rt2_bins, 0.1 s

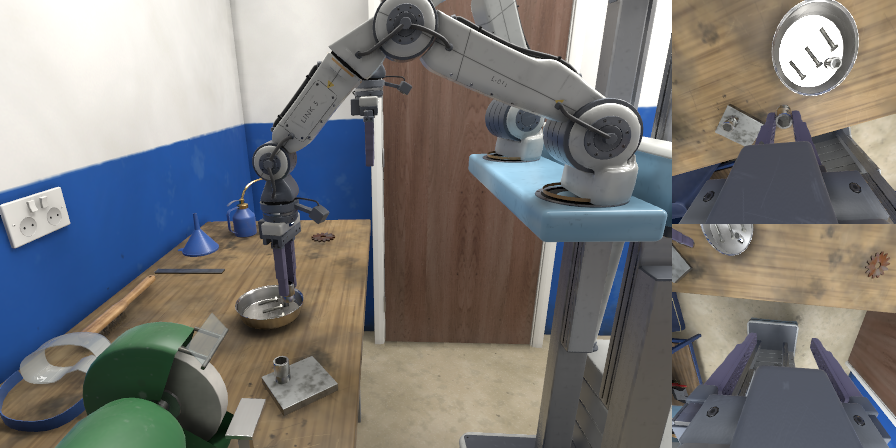R 628 -89 1220, 0 0 -100, 0 -100 0, 80. L 785 175 1022, 0 0 -100, -24 -97 0, 23. Camera 603 857 1379, 11 -94 -32, -99 -10 -5

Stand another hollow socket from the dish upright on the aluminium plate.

0 128 128 128 128 128 128 0 122 146 127 128 129 132 255
